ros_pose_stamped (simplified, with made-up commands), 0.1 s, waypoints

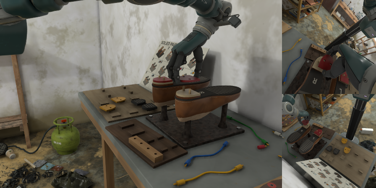R 524 -293 1037, -1 1 -100, -100 8 1, 58, tips 14 9 124, 24 81 125, 7 82 125, -10 42 59, -22 41 53. Base. Camera 51 -860 1226, 46 83 -32, 87 -49 0
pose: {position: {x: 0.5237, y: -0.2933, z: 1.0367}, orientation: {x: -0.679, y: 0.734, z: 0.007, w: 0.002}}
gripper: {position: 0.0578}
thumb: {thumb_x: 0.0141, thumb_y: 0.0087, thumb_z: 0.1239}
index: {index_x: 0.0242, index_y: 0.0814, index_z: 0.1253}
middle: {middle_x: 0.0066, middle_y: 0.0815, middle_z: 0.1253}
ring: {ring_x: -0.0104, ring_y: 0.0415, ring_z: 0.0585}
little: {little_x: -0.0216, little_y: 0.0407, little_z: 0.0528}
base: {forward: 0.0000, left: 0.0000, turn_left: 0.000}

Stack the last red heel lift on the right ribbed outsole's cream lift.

pose: {position: {x: 0.5262, y: -0.2979, z: 1.0216}, orientation: {x: -0.690, y: 0.723, z: 0.000, w: -0.001}}
gripper: {position: 0.0433}
thumb: {thumb_x: 0.0146, thumb_y: 0.0153, thumb_z: 0.1241}
index: {index_x: 0.0239, index_y: 0.0790, index_z: 0.1252}
middle: {middle_x: 0.0066, middle_y: 0.0778, middle_z: 0.1255}
ring: {ring_x: -0.0096, ring_y: 0.0410, ring_z: 0.0590}
little: {little_x: -0.0213, little_y: 0.0407, little_z: 0.0527}
